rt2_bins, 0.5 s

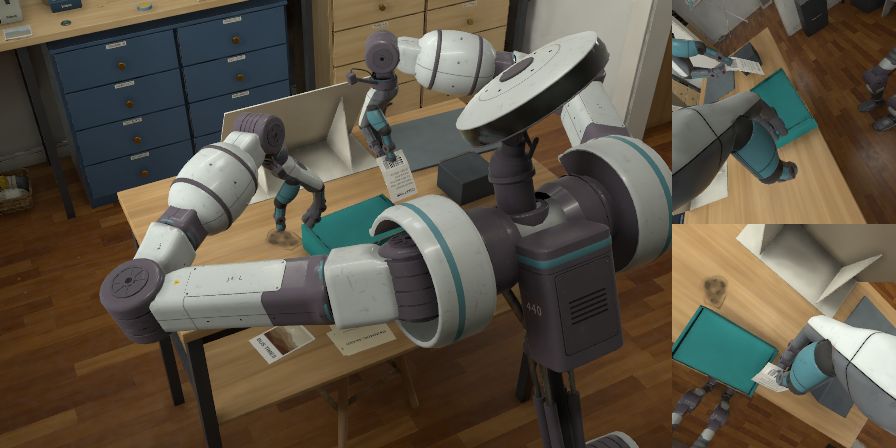R 665 -81 1054, -68 -4 -74, 73 5 -68, 0, tips 21 48 153, 30 64 154, 6 65 154. L 585 203 1014, -2 24 -97, -9 97 24, 52, tips 21 -22 153, 29 -94 155, 6 -94 154. Base. Camera -710 718 2101, 71 -34 -62, -45 -89 -2

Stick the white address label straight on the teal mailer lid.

0 94 215 127 128 127 130 255 128 128 128 128 128 128 128 128 128 128 128 128 128 128 128 143 128 128 128 128 128 128 128 128 128 128 128 128
